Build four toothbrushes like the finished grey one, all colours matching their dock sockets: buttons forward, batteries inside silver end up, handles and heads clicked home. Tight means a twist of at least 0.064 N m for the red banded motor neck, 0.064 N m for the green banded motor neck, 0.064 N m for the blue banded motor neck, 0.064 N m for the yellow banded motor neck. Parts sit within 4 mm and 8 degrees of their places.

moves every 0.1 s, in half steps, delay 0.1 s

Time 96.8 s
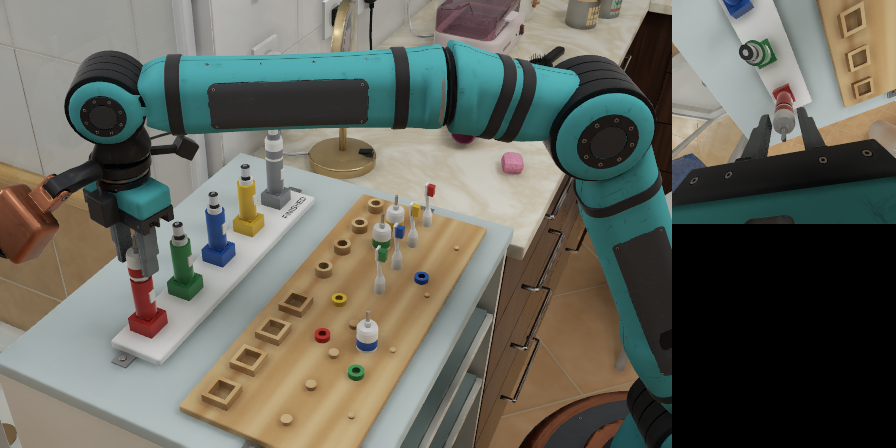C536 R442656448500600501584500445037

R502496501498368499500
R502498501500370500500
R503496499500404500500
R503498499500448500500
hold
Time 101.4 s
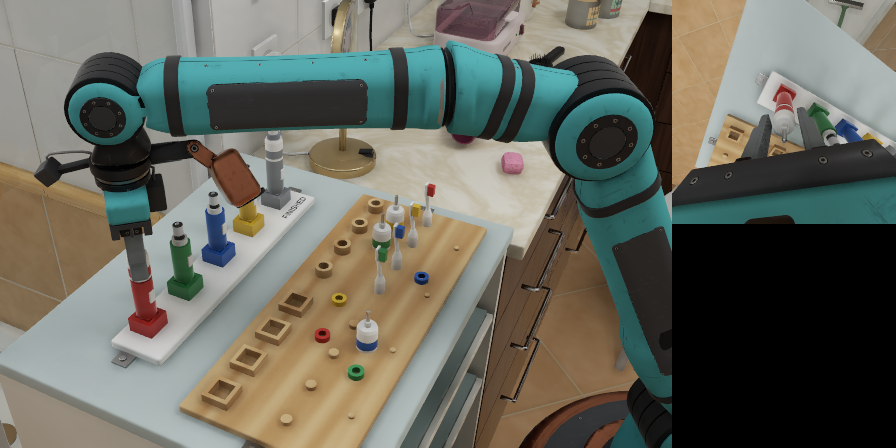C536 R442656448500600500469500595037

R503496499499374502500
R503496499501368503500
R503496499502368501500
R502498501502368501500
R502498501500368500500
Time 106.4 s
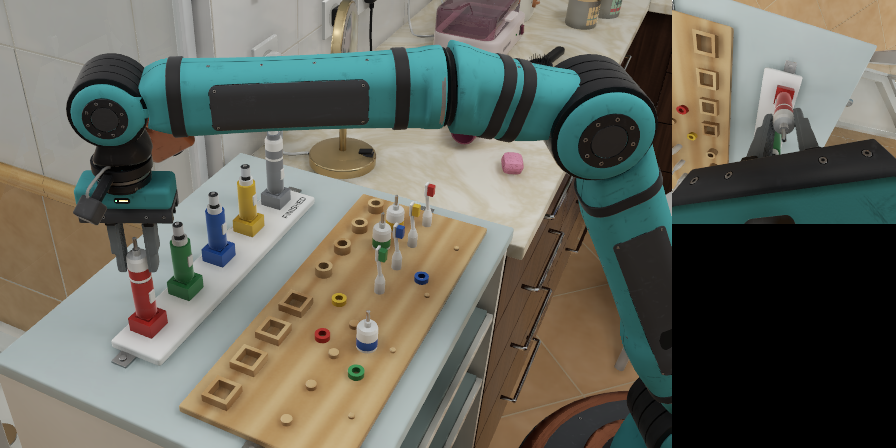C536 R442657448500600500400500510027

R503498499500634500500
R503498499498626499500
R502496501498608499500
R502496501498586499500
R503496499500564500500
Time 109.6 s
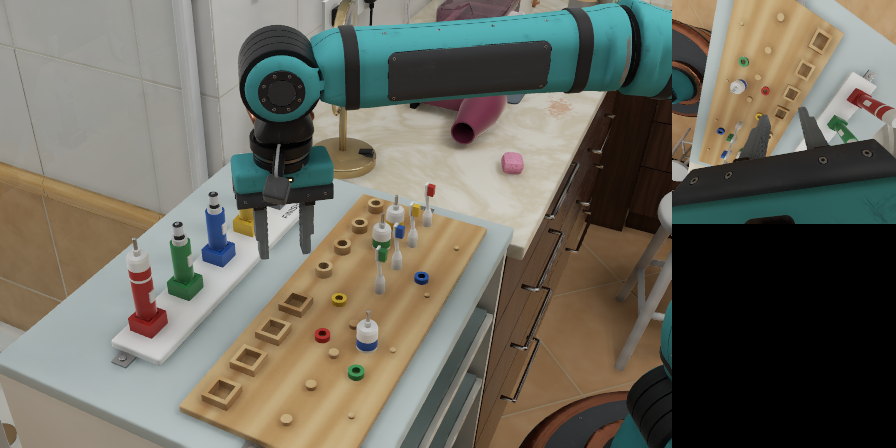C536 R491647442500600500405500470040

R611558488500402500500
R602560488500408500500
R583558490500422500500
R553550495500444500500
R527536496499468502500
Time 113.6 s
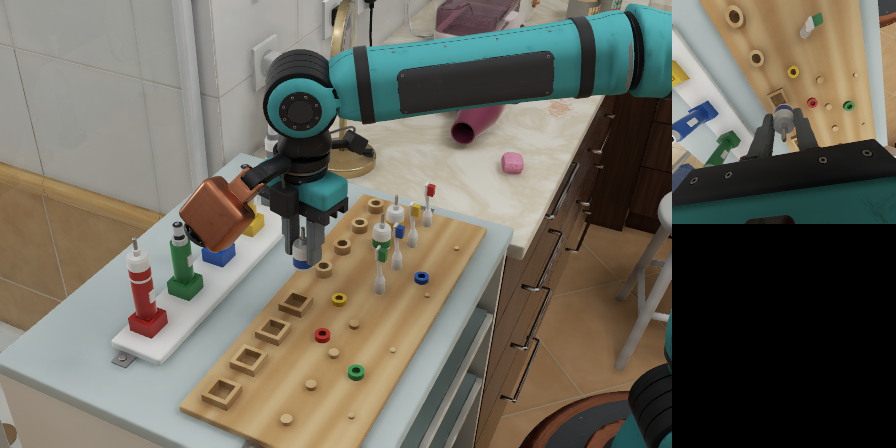C536 R492658459500600500583500445027

R429458564500378500500
R429460564502376501500
R428460565502376501500
R428462565502376501500
R429470564500380500500
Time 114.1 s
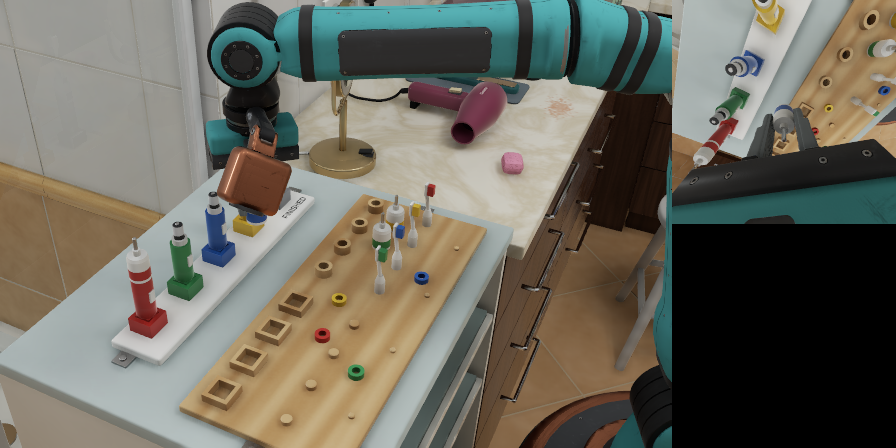C536 R476649473500600499593501536027

R430476562500384500500
R445490550502406501500
R466506534502436501500
R484514516502466501500
hold
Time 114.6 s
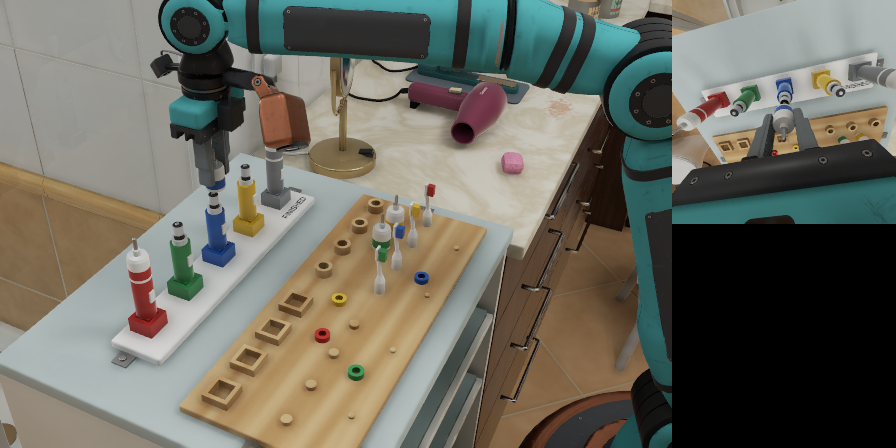C536 R461646485500600499540501592027

hold
hold
hold
R503500499
R503504499
R504508500
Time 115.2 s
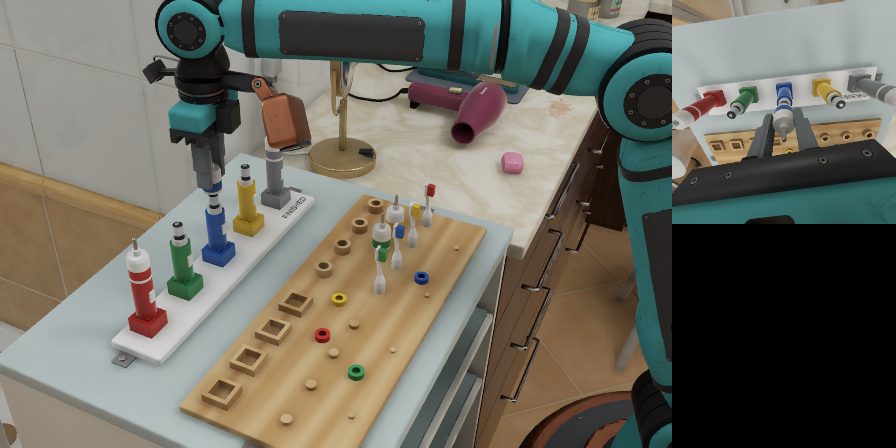C536 R461648485500600499534500594027

R504510500
R504508500
R503510499
R502510501
R502510501
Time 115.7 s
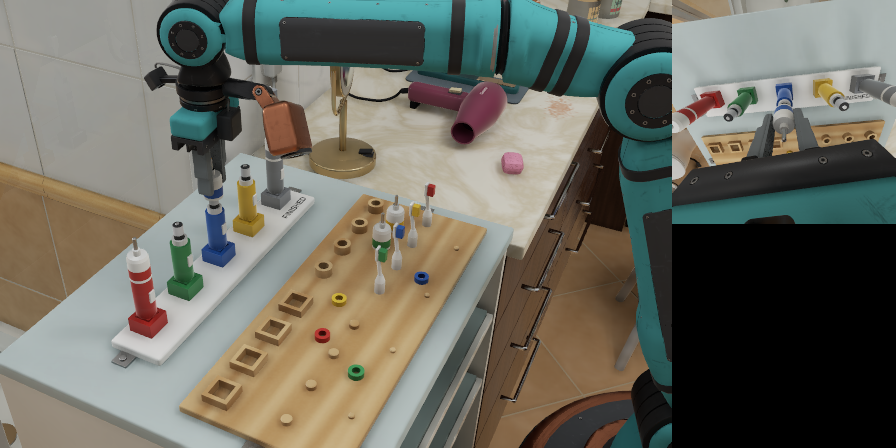C536 R461650485500600499534500594027

R502508501
R503508499
R504508500
R504510500
R504508502
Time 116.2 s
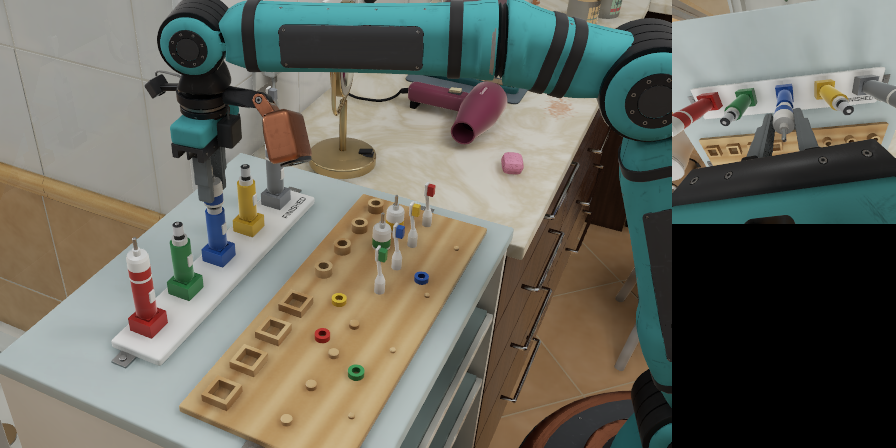C536 R461653485500600499534500594027

R502510501
R502506501
R503504499500498500500
R503496499500500500500
hold
hold
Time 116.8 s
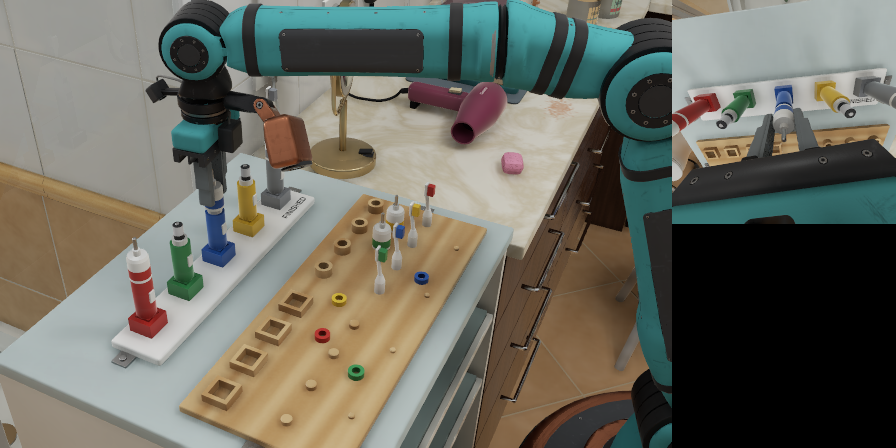C536 R461655486500600500534500594027

hold
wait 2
R503496499500542500500
R503498499500586500500
R503498499500620500500
R504498500500626500500
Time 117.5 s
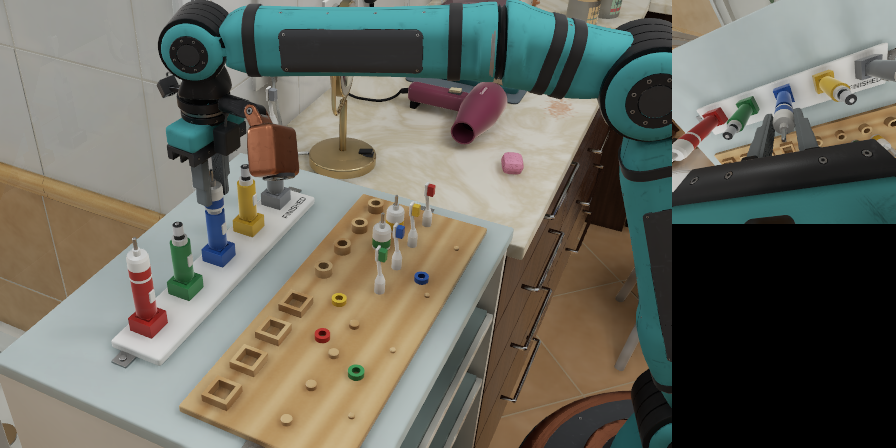C536 R461655486500600500562500579027

R504498500500626500500
R504498500500626500500
R504498500500626500500
R504498500500628500500
R504498500500628500500
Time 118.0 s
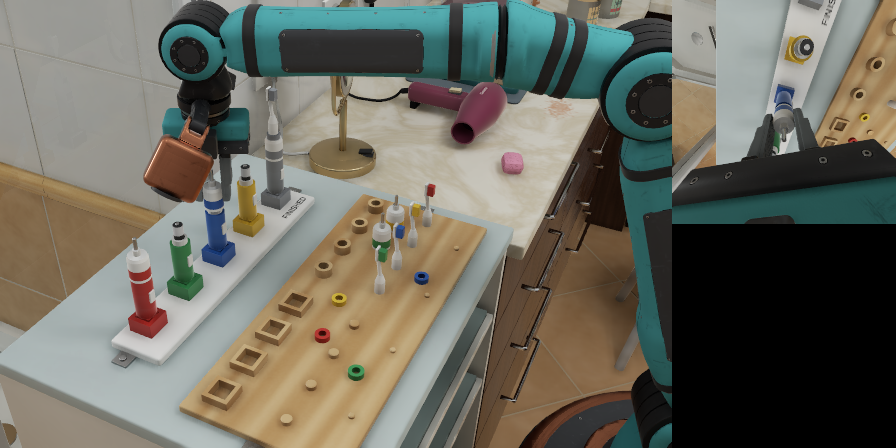C536 R461655486500600500600500493027

R504498500500628500500
R503498499500626500500
R503498499500626500500
R503498499500626500500
R504498500500626500500
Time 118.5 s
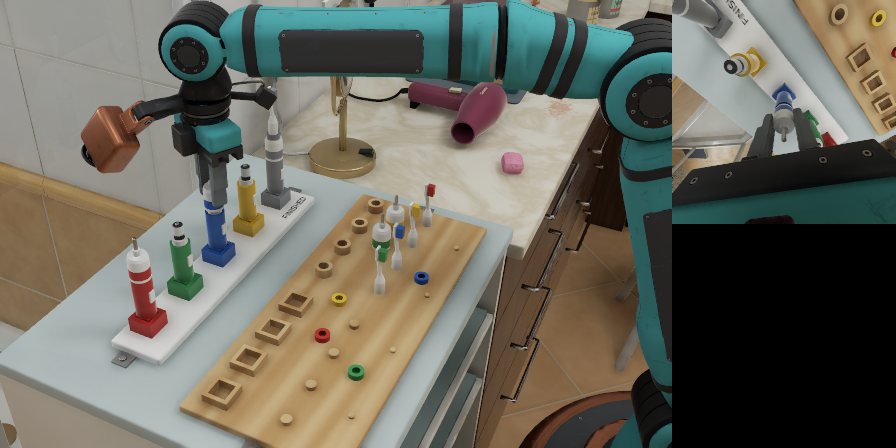C536 R461655486500600500549500413027

R504498500500626500500
R503498499500628500500
R503498499500628500500
R503498499500628500500
R503498499500626500500
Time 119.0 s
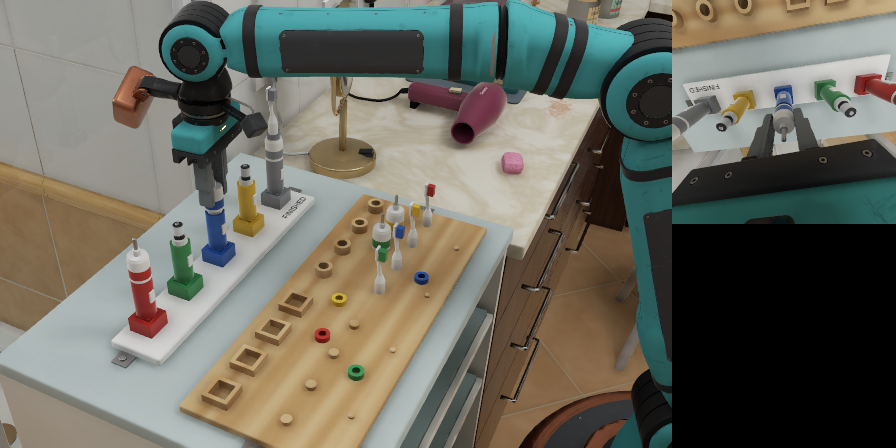C536 R461655486500600500455500411027

R503498499500626500500
R503498499500626500500
R503498499500620500500
R503498499500584500500
hold
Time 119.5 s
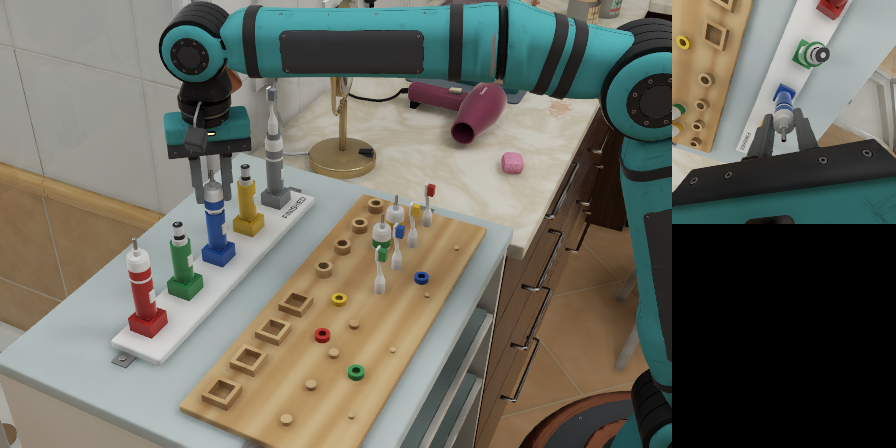C536 R461655486500600500401500486027

hold
hold
hold
R503496499500500500510
hold
hold
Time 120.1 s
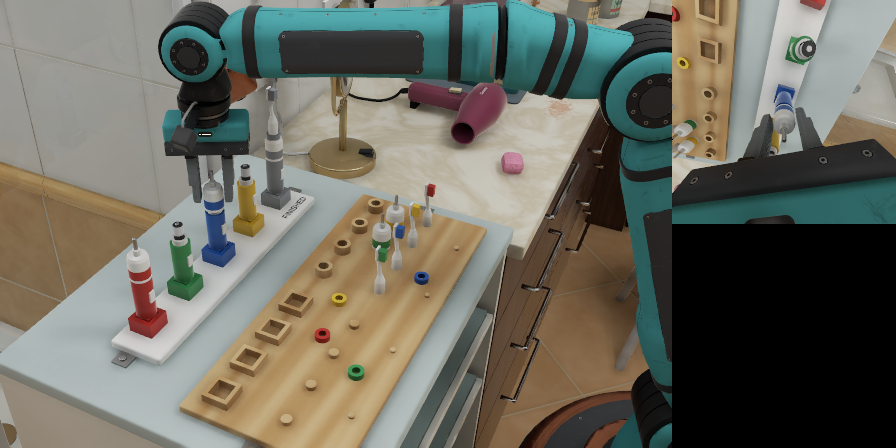C536 R461655485500600500400500496037

hold
R504498502499478502500
R504498500500438500500
R504498500500400500500
R503496499500382500500
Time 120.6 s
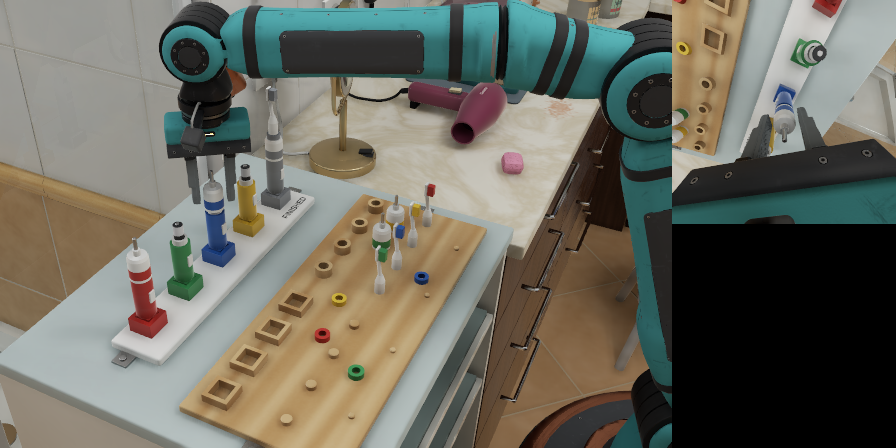C536 R461655485500600500403500474037

R502496501499378502500
R502496501499376502500
R504498502500376500500
R503498499500376500500
R503498499500378500500
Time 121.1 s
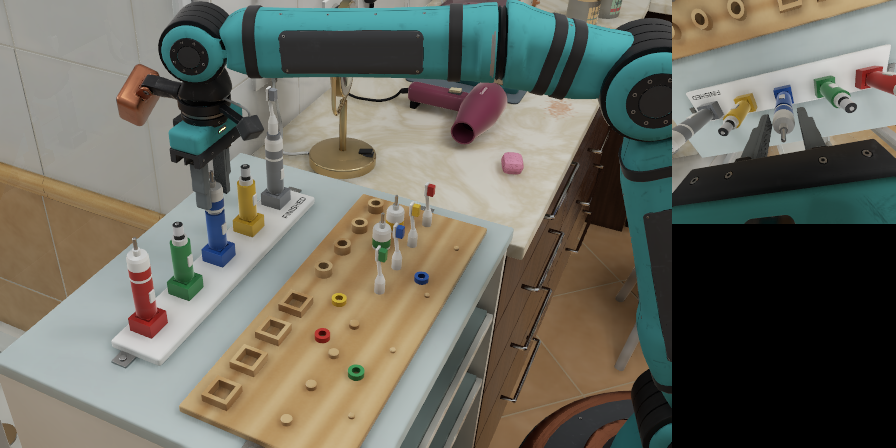C536 R461655486500600500465500406037

R503496499499378502500
R504496502499378502500
R504496502497378501500
R502498501498378499500
R502498501500378500500
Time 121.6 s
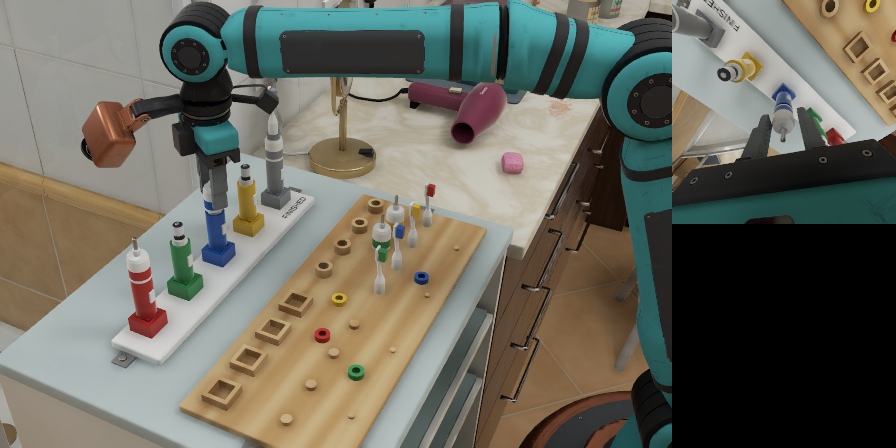C536 R461655485500600500555500417037

R502498501500378500500
R504496500500378500500
R504496500500378500500
R503496499500378500500
R502496501500378500500
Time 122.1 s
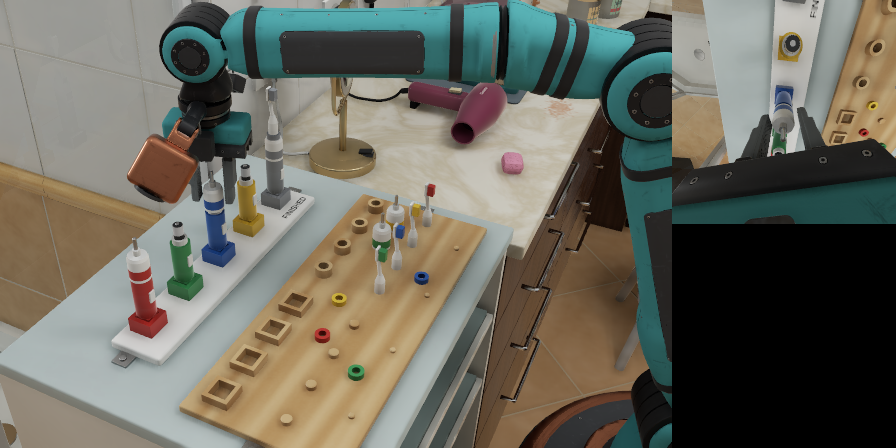C536 R461655485500600500600500496037

R502498501498378499500
R502498501498400499500
R502498501500440500500
hold
hold
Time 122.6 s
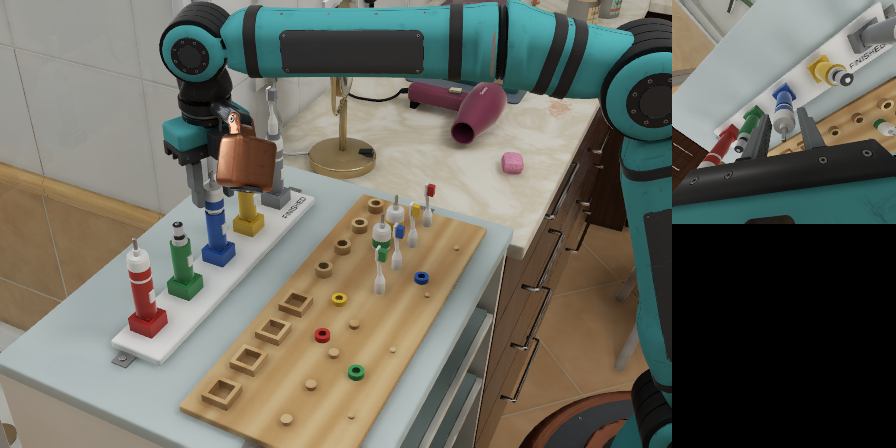C536 R461655486499600500577501564037

R504496500501500498485
hold
hold
hold
R503498499500524500500
